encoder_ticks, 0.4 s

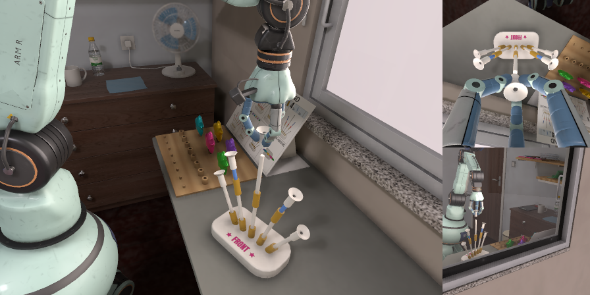R joints 47 7 100 7 68 -101, 301 -313 351, 0 0 -100, 62 78 0, 11, tips 0 -16 146, 11 6 146, -10 7 146. Torso joints 258. Base. Camera -148 -546 652, 66 51 -56, 62 -78 3
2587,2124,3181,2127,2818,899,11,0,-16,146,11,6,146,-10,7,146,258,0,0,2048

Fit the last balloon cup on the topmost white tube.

2590,2155,3161,2139,2841,889,0,0,-7,142,3,0,141,-1,1,140,258,0,0,2048
